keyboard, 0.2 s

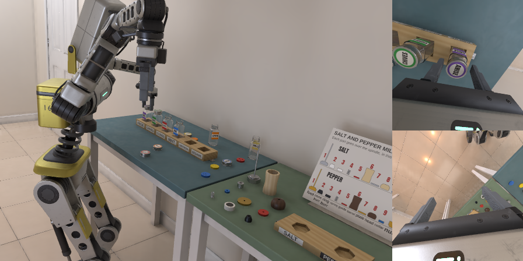R -111 203 905, 0 100 0, 0 0 100, 110. L -230 528 1939, 0 100 0, -67 0 74, 63. Base. Camera 644, 3 32 95, 100 -10 0

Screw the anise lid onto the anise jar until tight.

L> r1 s1
